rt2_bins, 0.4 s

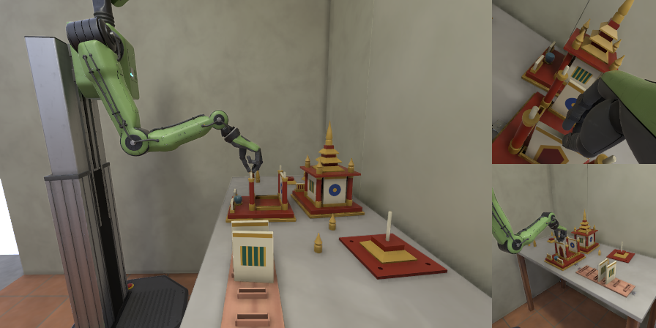R 565 -164 172, 6 7 -100, 99 -14 5, 3, tips 15 38 124, 23 56 125, 6 56 126, -10 40 66. Base. Camera 414 -991 354, 15 97 -19, 99 -16 -3

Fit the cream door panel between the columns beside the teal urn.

0 126 126 119 128 128 128 247 128 128 128 128 128 128 128 128 128 128 128 128 128 128 128
